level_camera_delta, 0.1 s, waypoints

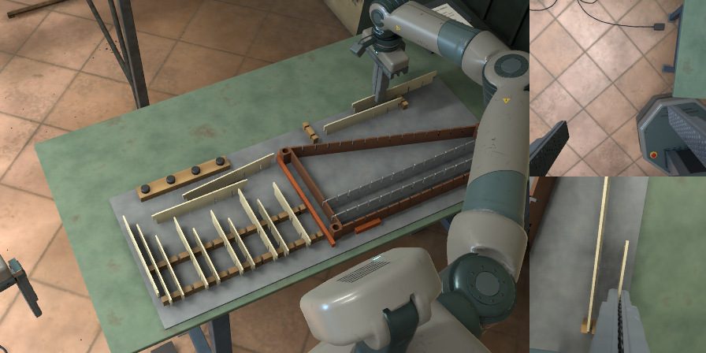R 276 1216 1202, 3 100 2, -44 0 90, 2. L -427 1018 485, 0 100 0, 79 0 62, 128. Base. Camera 1257, 0 79 62, 100 0 0

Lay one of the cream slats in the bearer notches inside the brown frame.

R500481500499500500498 L500500500500500500500 B500500500
